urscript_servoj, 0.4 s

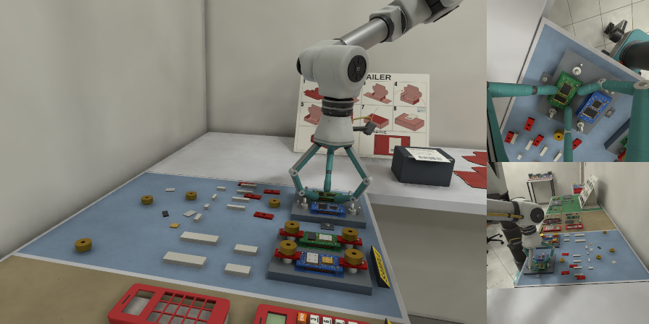R joints 19 82 -54 123 -120 68 136, 274 -353 -1, 1 -5 -100, 3 100 -5, 40, tips 0 -28 168, 21 13 167, -23 14 167. Torso joints 493. Base. Camera 308 315 298, 21 -93 -30, -97 -22 2
servoj([0.3368, 1.4269, -0.9463, 2.1404, -2.1023, 1.1860, 2.3797])
rq_move(197)
set_thumb([0.000, -0.028, 0.168])
set_index([0.021, 0.013, 0.167])
set_middle([-0.023, 0.014, 0.167])
set_torso([0.493])
set_base([0.000, 0.000, 0.0000])

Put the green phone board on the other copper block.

servoj([0.3383, 1.4309, -0.9453, 2.1426, -2.0974, 1.1859, 2.3695])
rq_move(189)
set_thumb([0.000, -0.031, 0.168])
set_index([0.024, 0.014, 0.167])
set_middle([-0.025, 0.015, 0.167])
set_base([0.000, 0.000, 0.0001])
